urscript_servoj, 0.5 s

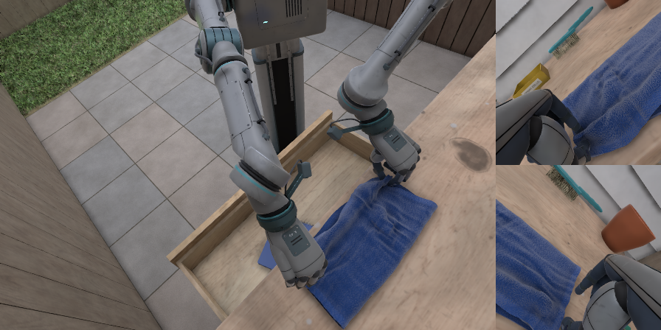R joints 98 -9 -16 13 43 -58 -14, 789 -92 220, 5 -11 -99, 89 46 -1, 18, tips 15 22 122, 15 73 123, 6 36 87, -8 32 78, -18 32 70. L joints 117 27 50 96 46 81 -97, 620 137 178, 5 3 -100, -84 -54 -6, 0, tips 17 -36 118, 18 -56 120, 7 -33 80, -8 -29 71, -17 -31 62. Torso joints 770. Camera 938 -114 799, -57 -8 -82, 12 98 -17
servoj([1.7031, -0.1536, -0.2737, 0.2200, 0.7462, -1.0093, -0.2375]) # right
rq_move(205) # right
set_thumb([0.015, 0.022, 0.122]) # right
set_index([0.015, 0.073, 0.123]) # right
set_middle([0.006, 0.036, 0.087]) # right
set_ring([-0.008, 0.032, 0.078]) # right
set_little([-0.018, 0.032, 0.070]) # right
servoj([2.0426, 0.4793, 0.8748, 1.6830, 0.8110, 1.4065, -1.6895]) # left
rq_move(255) # left
set_thumb([0.017, -0.036, 0.118]) # left
set_index([0.018, -0.056, 0.120]) # left
set_middle([0.007, -0.033, 0.080]) # left
set_ring([-0.008, -0.029, 0.071]) # left
set_little([-0.017, -0.031, 0.062]) # left
set_torso([0.770])

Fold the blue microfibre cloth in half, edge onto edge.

servoj([1.7001, -0.1532, -0.2773, 0.2150, 0.7498, -1.0119, -0.2355]) # right
rq_move(207) # right
set_thumb([0.014, 0.022, 0.122]) # right
set_index([0.015, 0.073, 0.122]) # right
set_ring([-0.009, 0.031, 0.078]) # right
set_little([-0.018, 0.033, 0.071]) # right
servoj([2.0390, 0.4815, 0.8745, 1.6654, 0.8161, 1.3973, -1.7026]) # left
rq_move(246) # left
set_thumb([0.015, -0.031, 0.121]) # left
set_index([0.016, -0.064, 0.122]) # left
set_middle([0.007, -0.033, 0.076]) # left
set_ring([-0.008, -0.030, 0.068]) # left
